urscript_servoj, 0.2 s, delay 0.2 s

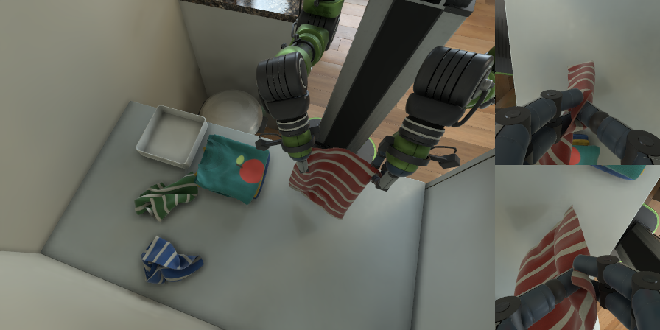R joints -3 -3 125 28 -91 161, 437 -128 241, -13 16 -98, -82 -57 2, 0, tips 0 -3 140, 12 5 143, -12 6 144. L joints -35 0 130 -25 -93 -152, 432 40 288, 6 0 -100, 100 6 6, 0, tips 0 6 146, 12 -4 146, -12 -3 147. Torso joints 768. Base. Camera 709 -109 831, -32 -20 -93, -43 90 -5
servoj([-0.0543, -0.0577, 2.1829, 0.4839, -1.5854, 2.8042]) # right
rq_move(255) # right
set_thumb([0.000, -0.003, 0.140]) # right
set_index([0.012, 0.005, 0.143]) # right
set_middle([-0.012, 0.006, 0.144]) # right
servoj([-0.6088, -0.0012, 2.2727, -0.4433, -1.6222, -2.6454]) # left
rq_move(255) # left
set_thumb([0.000, 0.006, 0.146]) # left
set_index([0.012, -0.004, 0.146]) # left
set_middle([-0.012, -0.003, 0.147]) # left
set_torso([0.768])
set_base([0.000, 0.000, 0.0000])

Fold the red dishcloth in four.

servoj([-0.1610, -0.1342, 2.3421, 0.2094, -1.5367, 2.8922]) # right
set_thumb([0.000, 0.015, 0.130]) # right
set_index([0.012, -0.010, 0.136]) # right
set_middle([-0.012, -0.011, 0.136]) # right
servoj([-0.6346, -0.0616, 2.2722, -0.4777, -1.6626, -2.5347]) # left
set_thumb([0.000, -0.025, 0.126]) # left
set_index([0.012, 0.020, 0.134]) # left
set_middle([-0.012, 0.020, 0.134]) # left
